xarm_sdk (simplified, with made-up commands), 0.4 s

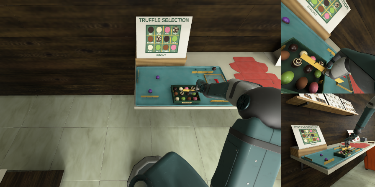R 579 386 87, 15 2 -99, 75 65 13, 0, tips 15 40 124, 17 52 125, 6 45 63. Base. Head 55 58. Camera -20 230 797, 30 43 -85, 82 -57 0
arm.set_servo_cartesian([579.0, 386.1, 86.8, 172.7, 4.9, 130.6])
arm.set_gripper_position(0)
arm.move_thumb(15.5, 40.0, 123.7)
arm.move_index(17.2, 51.7, 125.2)
arm.move_middle(6.4, 44.8, 62.7)
base.move(0.0, 0.0, 0.0)
head.move(54.9, 58.1)

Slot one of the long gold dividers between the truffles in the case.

arm.set_servo_cartesian([576.7, 390.1, 86.9, 172.8, 4.9, 130.5])
arm.move_thumb(17.1, 50.1, 120.0)
arm.move_index(18.3, 41.0, 121.0)
arm.move_middle(6.3, 44.8, 63.4)
base.move(-0.1, 0.0, 0.0)
head.move(54.8, 58.1)
